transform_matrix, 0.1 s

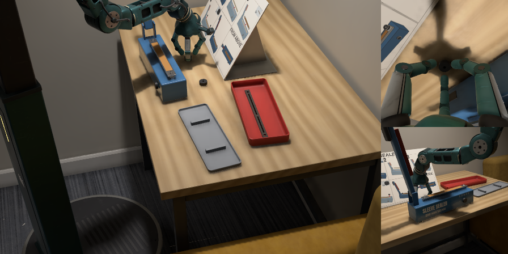R 521 92 28, -1 6 -100, -100 5 1, 35, tips 0 -27 151, 22 12 150, -22 13 150. Base. Camera -358 -1425 1056, 39 69 -61, 85 -53 -5
matrix: -0.052 -0.999 -0.005 0.521 -0.997 0.051 0.060 0.092 -0.060 0.008 -0.998 0.028; gripper: 0.035; thumb: 0.000 -0.027 0.151; index: 0.022 0.012 0.150; middle: -0.022 0.013 0.150
base: 0.000 0.000 0.000

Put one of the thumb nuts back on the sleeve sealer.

matrix: -0.052 -0.999 -0.002 0.521 -0.997 0.052 0.060 0.092 -0.060 0.006 -0.998 0.019; gripper: 0.036; thumb: 0.000 -0.031 0.153; index: 0.028 0.015 0.153; middle: -0.027 0.016 0.153
